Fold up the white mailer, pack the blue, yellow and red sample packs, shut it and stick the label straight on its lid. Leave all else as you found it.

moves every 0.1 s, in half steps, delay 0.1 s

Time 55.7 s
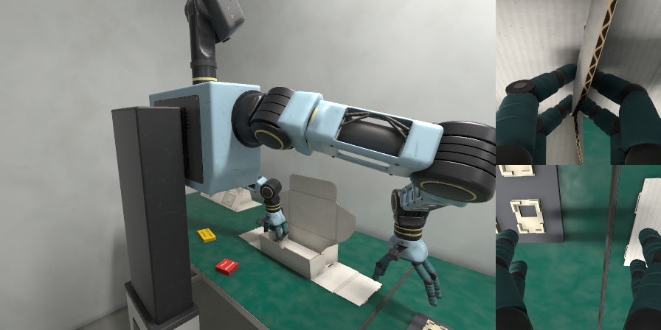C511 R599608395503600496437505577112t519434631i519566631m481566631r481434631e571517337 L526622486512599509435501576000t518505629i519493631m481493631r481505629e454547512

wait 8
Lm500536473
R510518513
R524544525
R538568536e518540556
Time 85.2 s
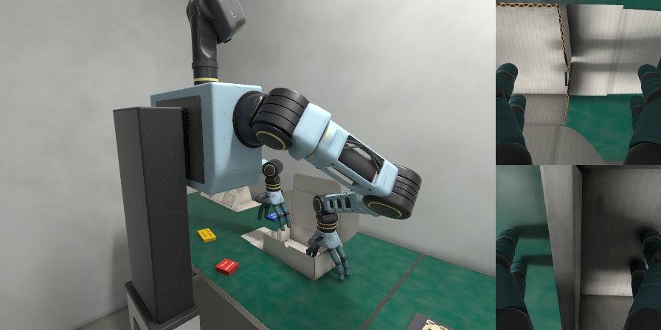C511 R564626443503600498436504577112t519434631i519567631m481566632r481434631e572539376 L521602495502600502437499577111t518566631i519433631m481434631r481566631e446538521

Rm500503499 L394498628501500506500
Ri500493503 L391516628501500506500
L395530626501498506500
L396546622502498507500
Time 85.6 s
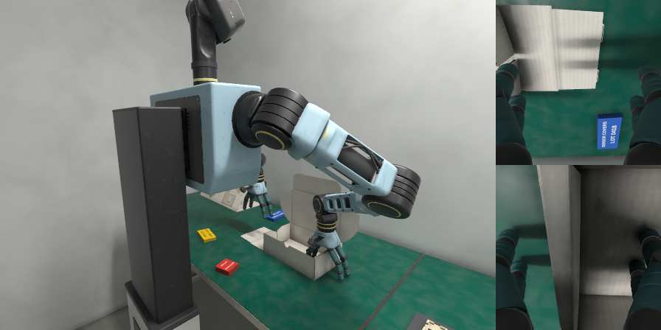C511 R563625443503600498436504577112t519434631i519566631m481565632r481434631e572539376 L506601513500600503437498577111t518566631i519433631m481434631r481566631e432532525

Rm500504498 L403552615
Ri500493502 L430542583502500504500
Rm500505498
Rm500505498
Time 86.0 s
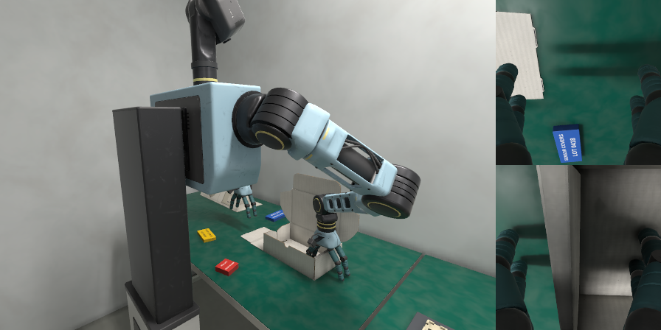C511 R563625443503600498436504577112t519434631i519566631m481565632r481434631e572539376 L490608532497600503436496577111t518566631i519434631m481434631r481566631e421527525

hold
hold
Rm500505498
Rm500505498
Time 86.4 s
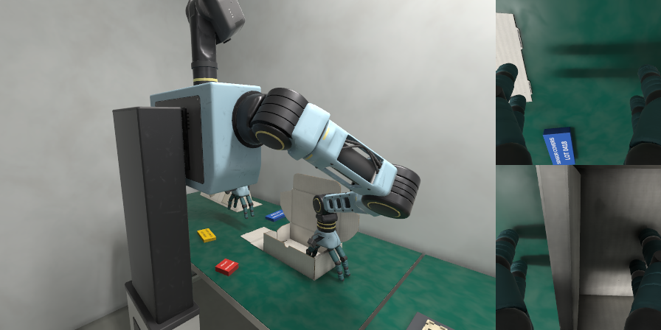C511 R563626443503600498437504577112t519434631i519566631m481566631r481434631e572539376 L489609534496600504436495577111t518566631i519434631m481434631r481566631e420527525

hold
Ri500492503 L500504503
Rm500505498
hold
L502502501
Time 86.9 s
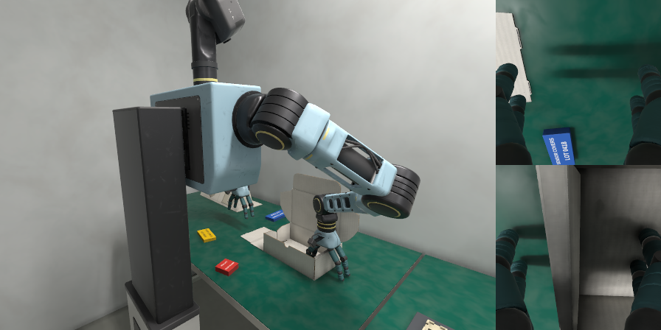C511 R563626443503600497436504577112t519434631i519566631m481566631r481434631e572539376 L489609534496600504436495577111t518566631i519434631m481434631r481566631e420527525

L502500501
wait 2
L500528503e507504500
Rm500504499 L502556504
L502578504
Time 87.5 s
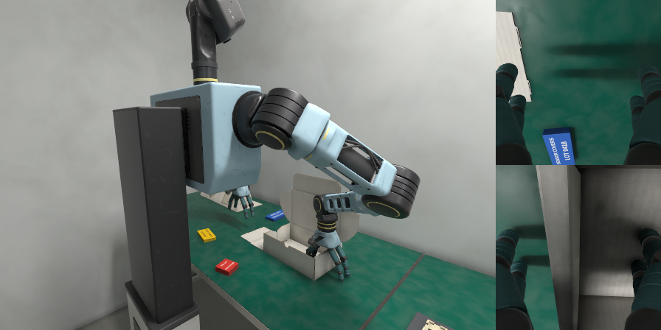C511 R563626443502600497436504577112t519434631i519566631m481567631r481434631e572539376 L489611534496600504436495577111t518566631i519434631m481434631r481566631e422528525

L502582504500502500500
L502568501
Rm500503499 L502548501
Ri500492504 L500532500
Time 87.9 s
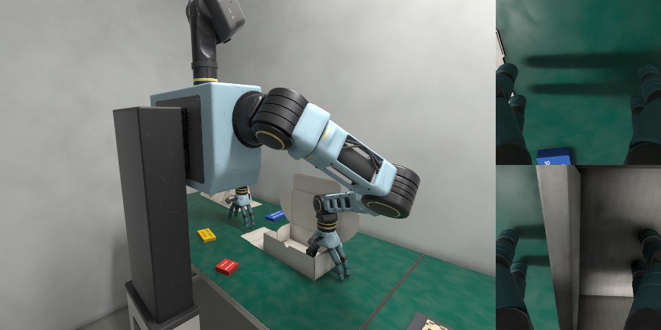C511 R563626443503600497436504577112t519434631i519566631m481567631r481434631e572539376 L489622535496600503437495577111t518566631i519434631m481434631r481566631e425532523

L502524497
L508518489
Ri500491503 L516512479m500501500
Rm500502499 L516510479
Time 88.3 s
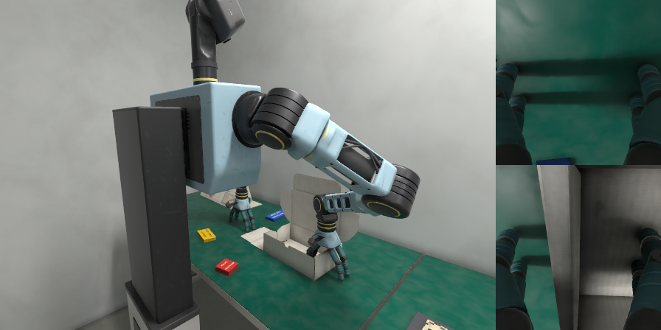C511 R563626443503600497436504577112t519434631i519566632m481567631r481434631e572539376 L490626534497600503437495578111t518566631i519434631m481434631r481566631e426534523

hold
Rm500501499 L510500487500500503500i500496499m500494499
Ri500493502 L507490490499500502500m500491498
L507480490494500498500i500496499m500489497
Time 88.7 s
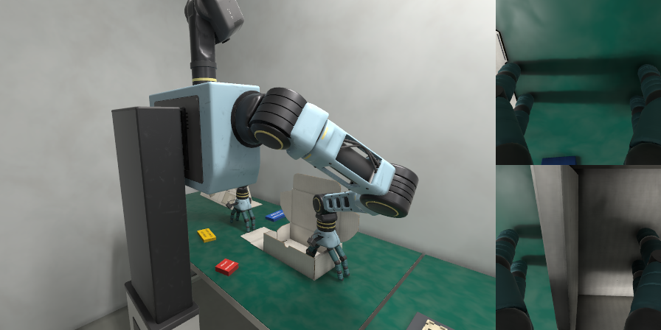C511 R563625444502600497437504577112t519434631i519565632m481568631r481434631e572539376 L491626532499600503437497577111t518566631i519436632m481442633r481566631e426534523

Ri500493502m500499500 L510470490489500492500i500493498m500492497
L514466485484500488500i500492497m500490496
L518466479482500484500i500491496m500489495
Ri500494503 L523466472480500483500i500489495m500487495
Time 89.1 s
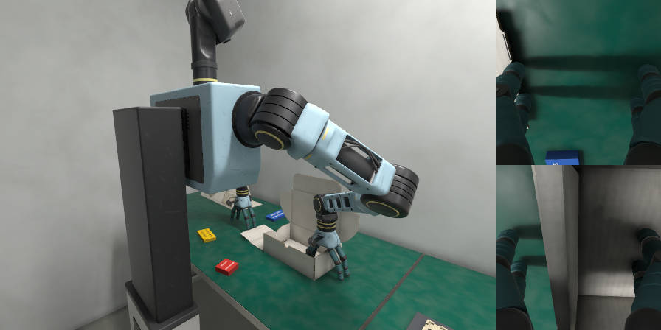C511 R563626444502600497436504577112t519434631i519565631m481567630r481434631e572539376 L492622531502600497437504577109t518566631i519440634m481440633r481566631e424532523

Rm500500501 L527470471482500484500i500487495m500485494
Ri500495503m500500501 L515480484490500493500i500485494m500483493
Ri500496502 L502492501502500501500t500498500i500490496m500489496r500498501
L487516518512500511500t500496501i500501500m500500499r500493502
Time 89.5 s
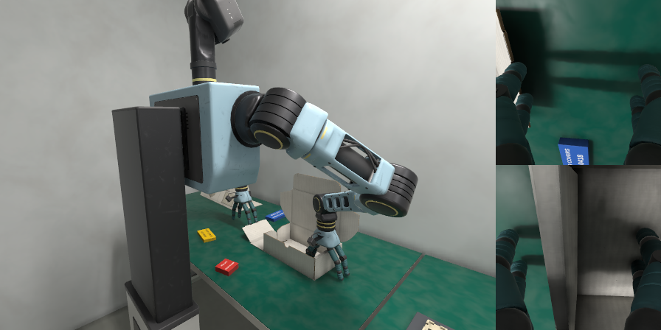C511 R563625444502600497436504577112t519434631i519564632m481567631r481434631e572539376 L494616529510599488437515576111t518566631i519438632m481437633r481566631e421530524

Rm500499501 L479538527518500516500t500493502i500510503m500509503r500489504
Ri500495502m500498501 L482552521518500516500t500492503i500515504m500514504r500486504
Ri500495502m500496501 L489556512515500514500t500496501i500508502m500508502r500493502
L502542494t500501498i500497497m500497497r500503497
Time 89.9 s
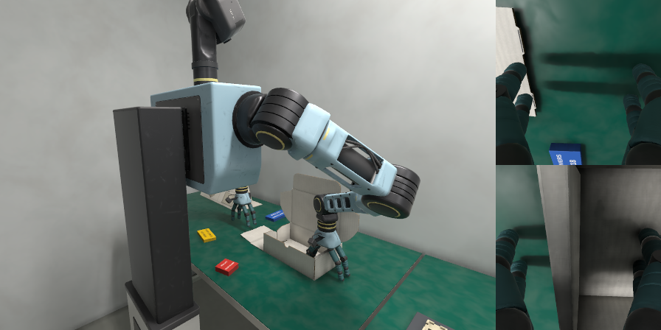C511 R563626443502600497436504577112t519434631i519566631m481569631r481434631e572539376 L492622532502600496437504577096t518558634i519446634m481445635r481555635e424533523

Rm500495501 L516522482502500501500t500497497i500494496m500499496r500501496
Ri500495502 L521502476490500490500t500501498i500496497m500496497r500505497
L519490474477500480500t500498499i500501499m500501499r500499499
Rm500495502 L525482471468500473500t500496500i500502499m500502499r500496500
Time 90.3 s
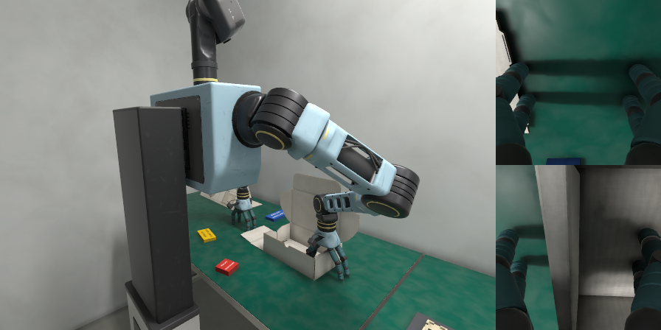C511 R563626443502600497436504577112t519434631i519566631m481568630r481434631e572539376 L493626531502600496437504577095t518558631i519447632m481446632r481559631e425534522

L531478463463500469500t500495500i500501499m500501499r500489500
L541474453463500467500t500495500i500499498m500500498r500494500
Ri500497501 L547470445461500465500t500495500i500498499m500498499r500489501
Ri500498501 L550468440463500467500t500495500i500493499r500494500e492502497
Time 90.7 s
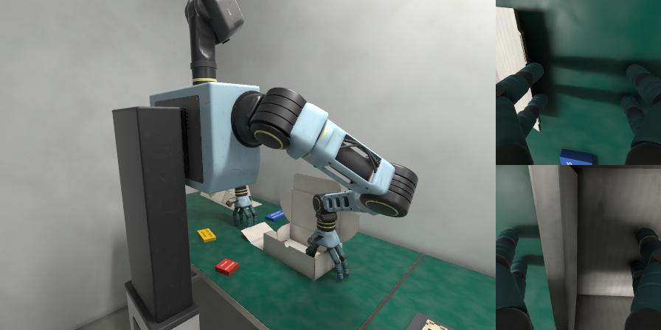C511 R563625444502600497436504577112t519434631i519564632m481566631r481434631e572539376 L496623527516597480438525575077t518554631i519460632m481460632r481554631e422533522

Ri500499501 L552466434463500469500t500495500i500492499m500492499e497504498
Ri500499501 L554454435469500474500t500495500r500495500
L556442432472500477500t500495500i500502494m500502494r500495499
Rm500494503 L562442424477500480500t500495498r500495497
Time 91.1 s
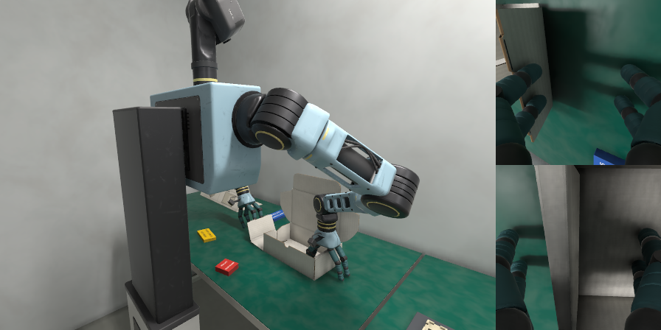C511 R563626443502600497436504577112t519434631i519566631m481568630r481434631e572539376 L505615515533585459446552566073t518547631i519458630m481457631r481547631e421533522

L568452416482500484500t500495495i500503490m500503490r500495494
Rm500493503 L574466408486500489500t500494491m500502493r500494491
L577480405490500493500t500495491i500504492m500504492r500495491
L577494405t500495492i500504495m500504495r500494492
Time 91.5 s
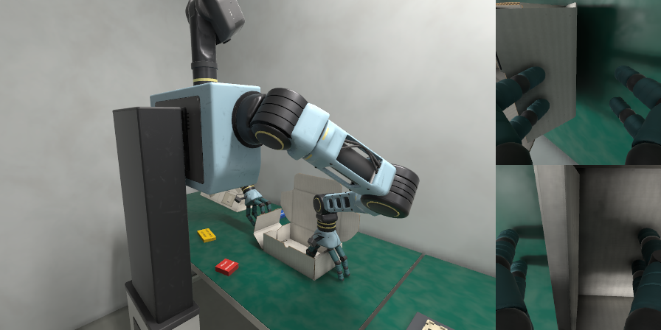C511 R563626443502600497436504577112t519434631i519566631m481567631r481434631e572539376 L515608503539578452450562561062t518541626i519462622m481462622r481541626e423535521

Rm500493502 L572506411t500494493i500507494m500506494r500494493
L557516431502500501500t500493494i500506495m500506495r500493494
L540524450508500506500t500493494i500506495m500506495r500493494
Rm500492503 L523528470518500513500t500494495i500505496m500505496r500494495
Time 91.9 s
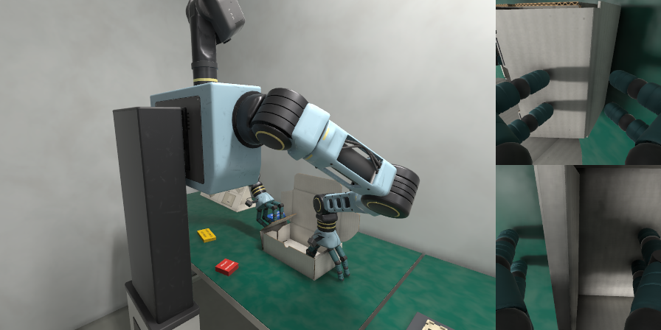C511 R563626443502600497436504577112t519434631i519566631m481567631r481434631e572539376 L527608488540577450451564559046t518532616i519469615m481469615r481532616e434542519

Ri500497501 L513528482526500519500t500496496r500496495e547500501
L506528492531500526500t500498499i500503499m500503499r500497499
L502524497534500528500t500496498i500506497m500506497r500493497
Rm500492503 L502518501526500522500t500500499i500499500m500499500r500499500
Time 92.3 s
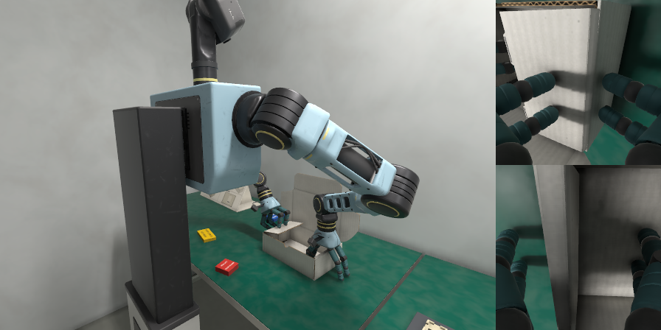C511 R563626444502600497436504577112t519434631i519566631m481567631r481434631e572539376 L529612485533585459446553566038t518527612i519473611m481473611r481527612e439542519

Ri500498501 Li500499500m500499500
Rm500491503 Lt500502500
L500502503503500502500i500498501m500498502r500502500
Li500499501
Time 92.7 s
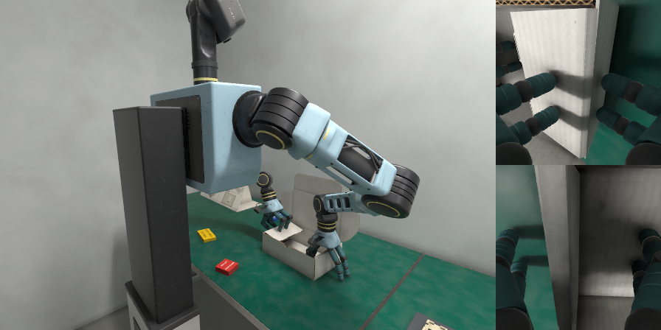C511 R563626443502600497436504577112t519434631i519566631m481567631r481434631e572539376 L529614485525592469442540571036t518526611i519474611m481474610r481526612e444542518

hold
Rm500490504 L500502500
L500506500505500506500
L498514499516500515500
